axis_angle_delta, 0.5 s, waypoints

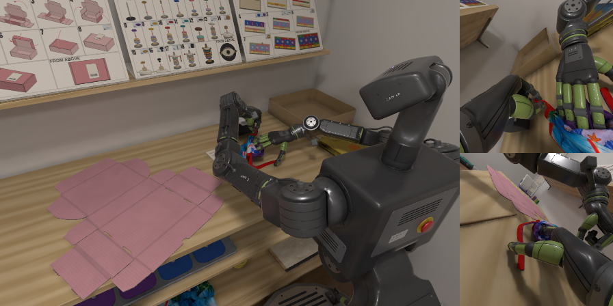R 548 -16 766, 14 41 -90, 14 89 43, 82, tips 76 36 109, 24 127 113, 4 140 114, -15 129 111, -33 116 94. L 649 2 847, 12 -18 -98, -35 91 -21, 0, tips 21 -42 124, 21 -56 125, 6 -38 67, -10 -38 58, -21 -38 55. Base. Camera -291 546 1466, 75 -34 -57, -40 -91 2

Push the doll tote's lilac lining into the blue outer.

right position: 2.2 0.8 -0.3; gripper: 8.2; thumb: -0.1 -0.1 0.1; index: 0.0 -0.1 0.0; middle: 0.0 0.0 0.0; ring: 0.0 0.0 0.0; little: 0.0 0.0 0.0
left position: 2.2 0.8 -0.2; rotation: -0.05 -0.12 0.99 3.6; thumb: 0.1 -0.6 -0.2; index: 0.0 0.5 -0.1; middle: 0.0 0.0 -0.1; ring: 0.0 0.0 0.0; little: 0.1 0.1 0.1
base: 0.0 0.0 0.0
